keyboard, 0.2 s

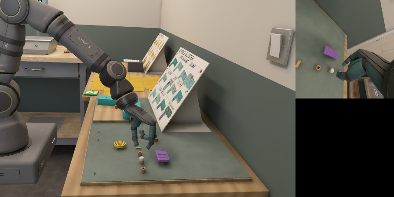R 4 365 717, -4 98 -17, 92 -3 -38, 14, tips 13 21 104, 13 58 105, 5 37 63. Base. Camera 442, 2 30 95, 100 -5 0

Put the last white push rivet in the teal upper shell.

> x1
